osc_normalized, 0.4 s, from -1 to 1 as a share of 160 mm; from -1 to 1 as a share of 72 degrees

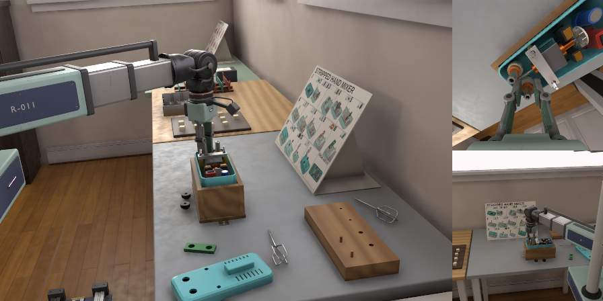R 580 351 129, 0 0 -100, -56 -83 0, 22. Base. Camera 493 -791 562, 12 93 -36, 99 -14 -5

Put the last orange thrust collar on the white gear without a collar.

[0.000, -0.001, -0.018, 0.000, 0.000, 0.000, 0.71, 0.000, 0.000, 0.000]
